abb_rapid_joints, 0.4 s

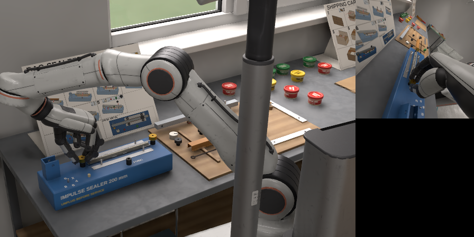R joints -47 40 69 -73 129 93, 527 330 99, 0 -8 -100, -1 -100 8, 12, tips 19 50 176, 34 83 178, 8 83 177, -14 60 80, -31 59 72. Torso joints 389. Base. Camera -729 631 887, 80 -39 -47, -43 -90 1
MoveAbsJ [-47.2,39.6,69.3,-73.5,128.9,93.1], vmax, fine, tool0;
g_MoveTo 11.6;
Set_thumb [18.8,49.9,175.9];
Set_index [33.8,82.8,177.8];
Set_middle [7.7,82.8,177.3];
Set_ring [-14.4,60.2,79.6];
Set_little [-31.2,59.4,72.2];
Set_torso [388.5];
Set_base [0.0,0.0,0.0];

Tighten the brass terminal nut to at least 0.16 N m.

MoveAbsJ [-46.0,42.2,65.0,-75.4,135.9,92.4], vmax, fine, tool0;
g_MoveTo 0.0;
Set_thumb [26.8,77.0,165.9];
Set_index [30.6,68.6,172.6];
Set_middle [8.1,70.7,171.9];
Set_ring [-14.6,60.9,79.1];
Set_little [-30.6,59.4,72.0];
Set_base [0.1,0.0,0.0];
